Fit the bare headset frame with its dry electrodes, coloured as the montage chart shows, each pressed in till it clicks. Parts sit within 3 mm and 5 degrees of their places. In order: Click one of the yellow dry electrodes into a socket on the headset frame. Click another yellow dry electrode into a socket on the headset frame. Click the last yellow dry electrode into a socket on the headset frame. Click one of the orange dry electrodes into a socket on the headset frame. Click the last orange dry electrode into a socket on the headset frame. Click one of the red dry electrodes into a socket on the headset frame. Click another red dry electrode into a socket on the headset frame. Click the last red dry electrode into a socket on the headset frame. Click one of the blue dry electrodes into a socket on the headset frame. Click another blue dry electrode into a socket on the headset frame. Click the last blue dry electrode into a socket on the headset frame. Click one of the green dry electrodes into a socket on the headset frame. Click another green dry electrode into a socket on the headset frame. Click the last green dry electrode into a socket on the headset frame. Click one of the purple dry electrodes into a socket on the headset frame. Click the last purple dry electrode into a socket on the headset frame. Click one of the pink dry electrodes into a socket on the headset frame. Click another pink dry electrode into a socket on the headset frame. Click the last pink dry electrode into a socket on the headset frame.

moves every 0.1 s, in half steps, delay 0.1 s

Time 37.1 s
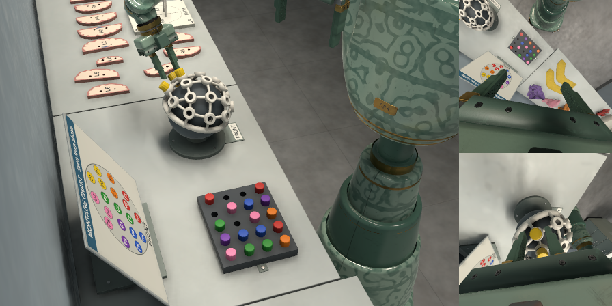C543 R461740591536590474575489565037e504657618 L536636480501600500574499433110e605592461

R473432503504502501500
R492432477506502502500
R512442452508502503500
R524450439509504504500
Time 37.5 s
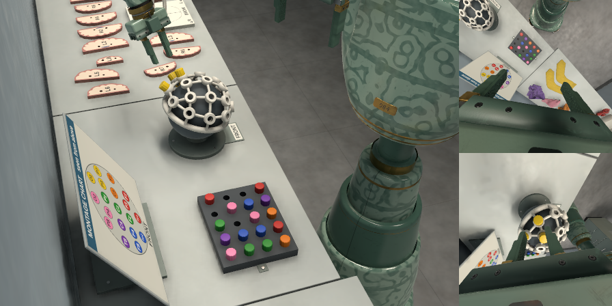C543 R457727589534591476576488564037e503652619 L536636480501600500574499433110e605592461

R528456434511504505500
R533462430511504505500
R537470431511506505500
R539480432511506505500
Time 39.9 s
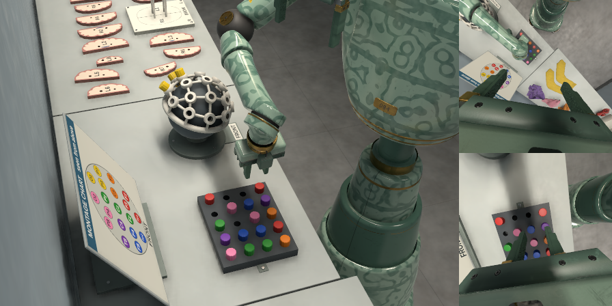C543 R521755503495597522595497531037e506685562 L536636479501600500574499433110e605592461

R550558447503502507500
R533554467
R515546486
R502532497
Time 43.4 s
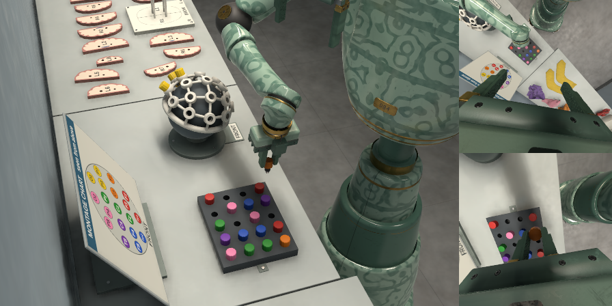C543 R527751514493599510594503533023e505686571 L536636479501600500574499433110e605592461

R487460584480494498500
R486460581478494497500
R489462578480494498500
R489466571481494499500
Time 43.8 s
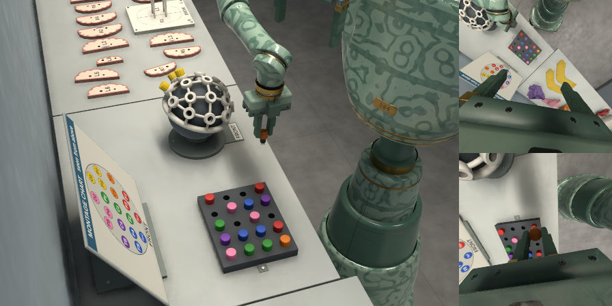C543 R524742531495600494593507537023e502675598 L536636480501600500574499433110e605592461

R490470562484496498500
R490474555484496498500
R491476550486496500500
R492478549488498499500
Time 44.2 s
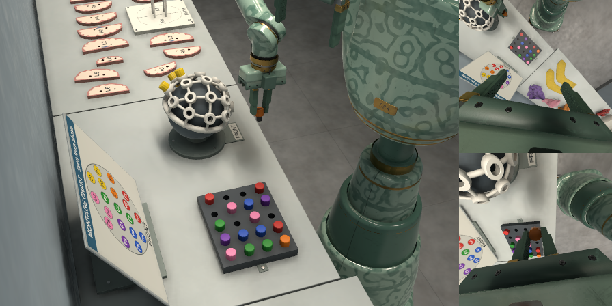C543 R522736545496598481591511539023e504658618 L536636480501600500574499433110e605592461

R495478545488498499500
R494480543488498499500
R493480541488496499500
R493480541488496499500
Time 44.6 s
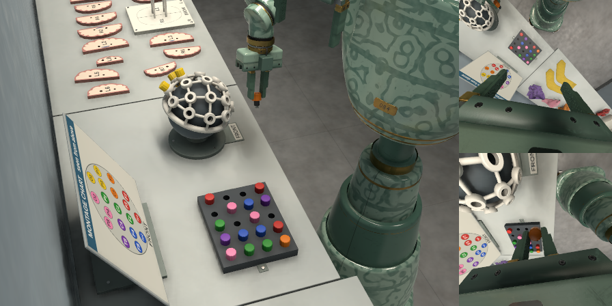C543 R520732555496596473591515540023e508640627 L536636480501600500574499433110e605592461

R493480541488498499500
R493480541488498499500
R493482544488498499500
R491484543488498499500
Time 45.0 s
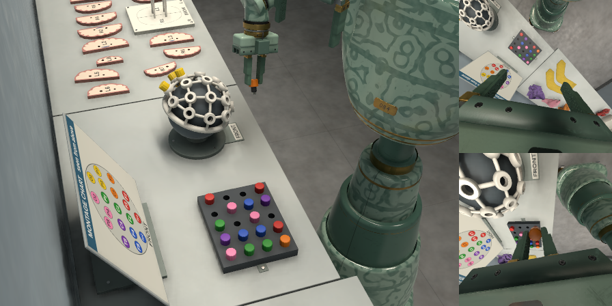C543 R518727564498593464590518541023e514624632 L536636480501600500574499433110e605592461

R490484542487498501500
R487484542487498501500
R486486544487498501500
R483490544488498499500
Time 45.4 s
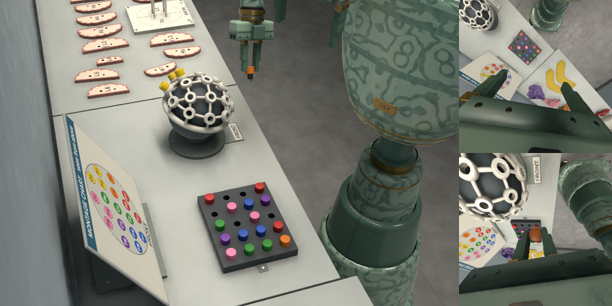C543 R516724573498590456589522541023e521613633 L537636480501600500574499433110e605592461

R480490545487498501500
R477492545487498501500
R475494546487498501500
R473498547487498501500
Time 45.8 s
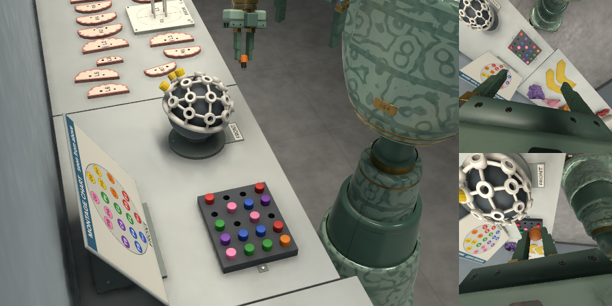C543 R511722583499585448588526540023e523607632 L537636480501600500574499433110e605592461

R468500548484498501500
R463504548484496501500
R461506548484496501500
R459510547484498501500
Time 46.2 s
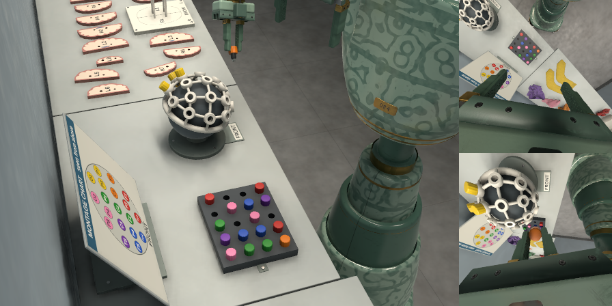C543 R504723594500579439587531539023e523608632 L537636480501600500574499433110e605592461

R456514545484498501500
R455518542483498503500
R452522540483498503500
R451524534484498501500
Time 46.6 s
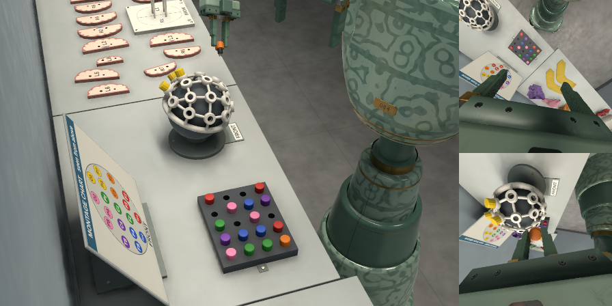C543 R494726604501571429585536537023e519618634 L536636480501600500574499433110e605592461

R452526530487500501500
R453528525489500502500
R454530523490500503500
R454532519492500501500
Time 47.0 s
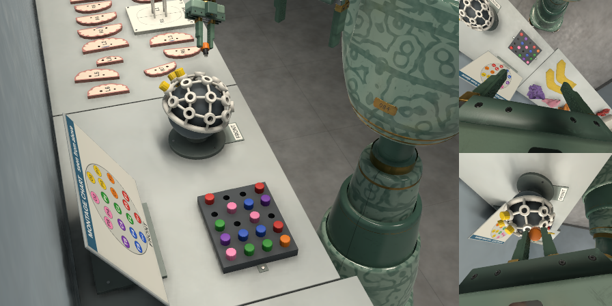C543 R484732610501563422585540534023e514632633 L536636480501600500574499433110e605592461

R456532513494500501500
R463536496496500502500
R472540480
R487532471499502502500
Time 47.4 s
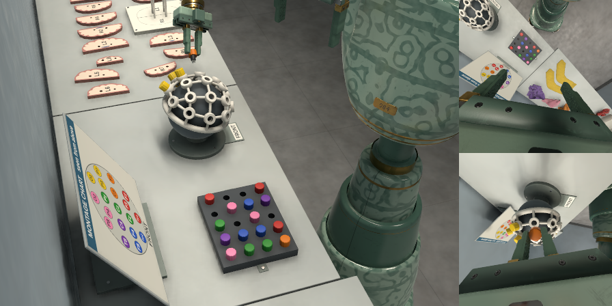C543 R475739611502560420584542533023e510648628 L536636480501600500574499433110e605592461

R498520469
R502510477
R503504490500500500500
hold
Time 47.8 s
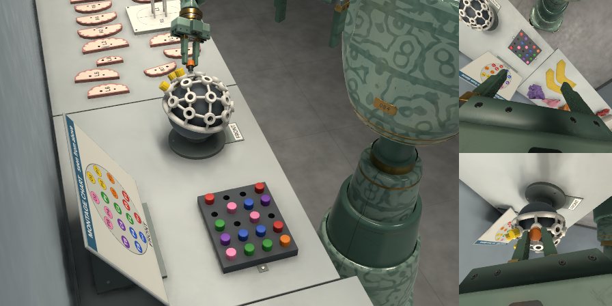C543 R474744606501559419584543532023e509652627 L537636480501600500574499433110e605592461

R501500498
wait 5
R502498501
hold
hold
hold
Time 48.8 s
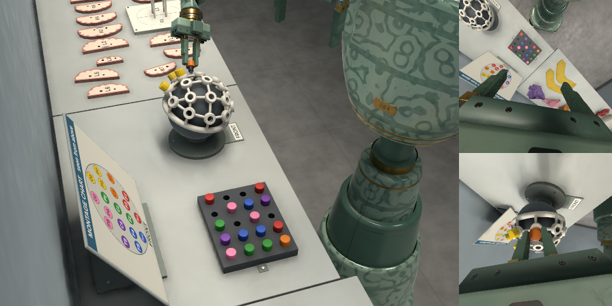C543 R474744606501559419584543532023e509652627 L536636480501600500574499433110e605592461

R503500492
R506504482
R506508475
R505510472
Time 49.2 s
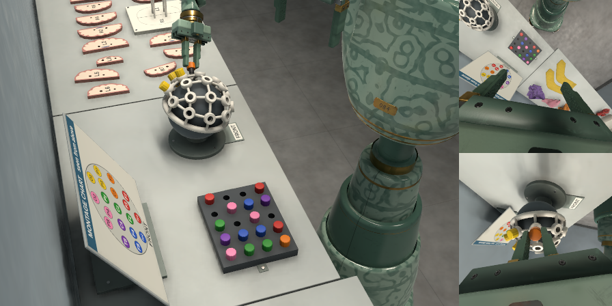C543 R475744603501559419584543532023e509652627 L536636480501600500574499433110e605592461

R505510469
R505512472
R508510471
R506508475
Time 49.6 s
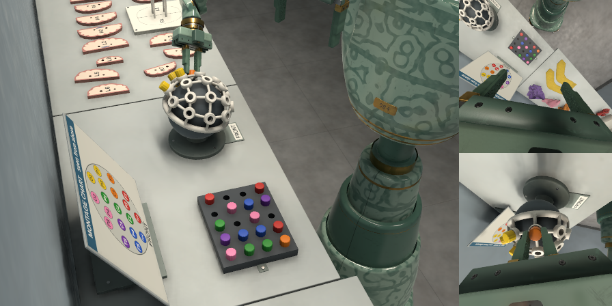C543 R476747598500559420584543532023e509652626 L536636480501600500574499433110e605592461

R507508473
R506508477
R505504489
R504500498
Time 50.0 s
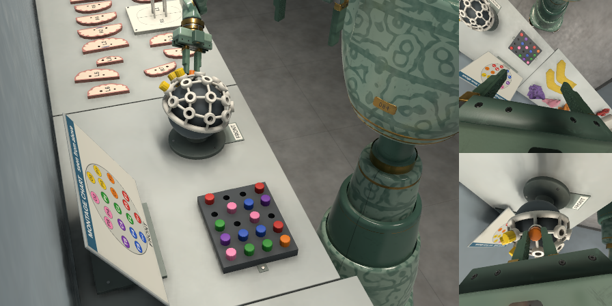C543 R476747598500560420584543532023e509651627 L536636480501600499574499433110e605592461

R504498498
R504498498
hold
R502498497498498499500
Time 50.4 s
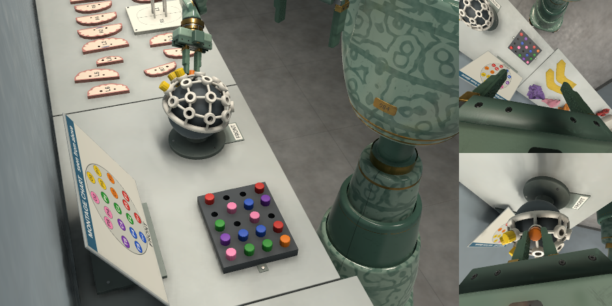C543 R476747598500560420584543532023e509651626 L536636480501600500574499433110e605592461

hold
hold
R504498498498498499510
R503498500498498499513
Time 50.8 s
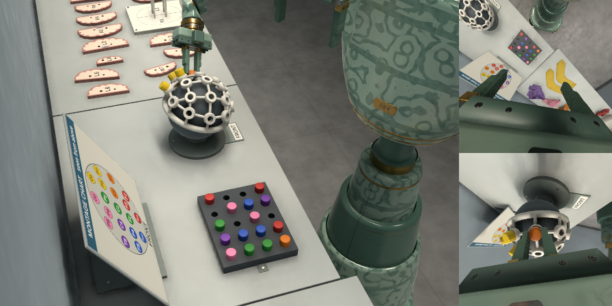C543 R476747598500559420584543532026e509652626 L536636480501600500574499433110e605592461

hold
R501496506
R498488523
R497478542
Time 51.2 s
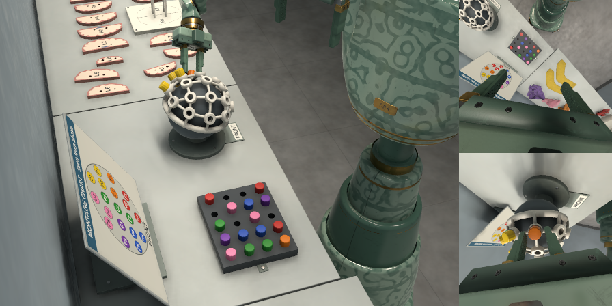C543 R476746598501559419584543533036e509652626 L536636480501600500574499433110e605592461

R507464549500500503500
R521452542503498507500
R534452517503496510500
R542458493502494511500
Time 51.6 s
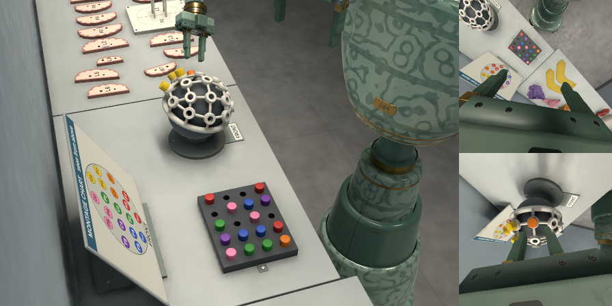C543 R478738608500560420582545534036e510646629 L536636480501600500574499433110e605592461

R545462478503492512500
R548464470506490516500
R550468464506488519500e530438519
R552470461508486520500
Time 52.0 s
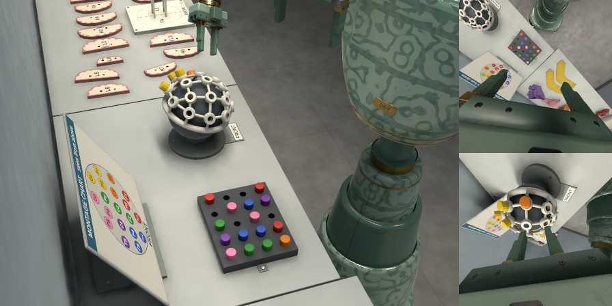C543 R488730603498563422575553541036e514631633 L536636480501600500574499433110e605592461

R553472454508482523500
R553476450509480526500
R550482444509480526500
R546488442510480524500
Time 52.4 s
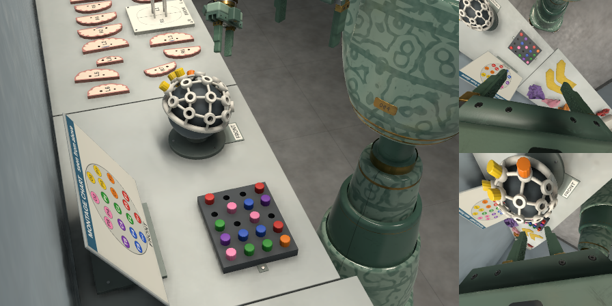C543 R499725592496567426558562553036e521619636 L536636480501600500574499433110e605592461

R540494440511480523500
R536498440509478521500
R532502442510478520500
R529506442510480520500
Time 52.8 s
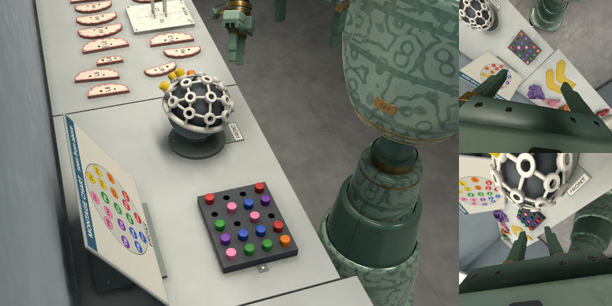C543 R508724579495572431537566566036e526617639 L537636480501600500574499433110e605592461

R525510441510480517500
R521514444510480517500
R518516444510480517500
R518518444510480514500
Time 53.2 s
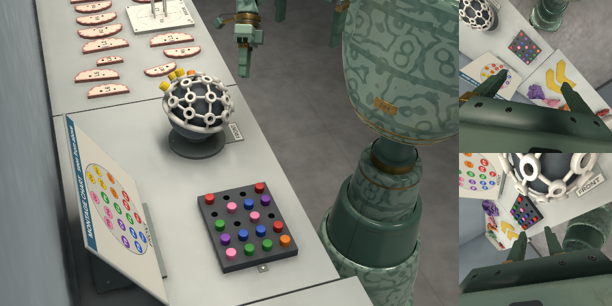C543 R513727567494577436518564575036e526623641 L537636480501600500574499433110e605592461

R518520444511478515500
R517522441513476517500
R518522434513474517500
R517522431514472518500
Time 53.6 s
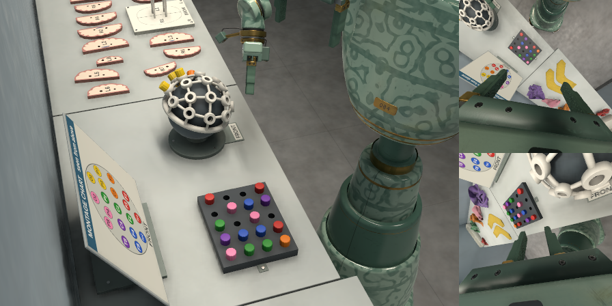C543 R516732554496581442497558581036e520635639 L537636480501600500574499433110e605592461

R518524430516470516500
R521526429517470514500
R521528429517470514500
R520526428517470514500
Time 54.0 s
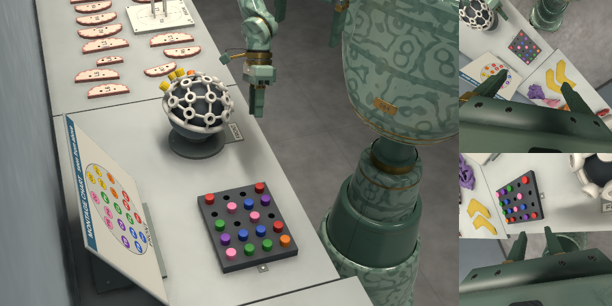C543 R520737538498587451472546584036e506646624 L536636480501600500574499433110e605592461

R518526430517470514500
R520526431516468512500
R518526430517468510500
R517526431517470510500
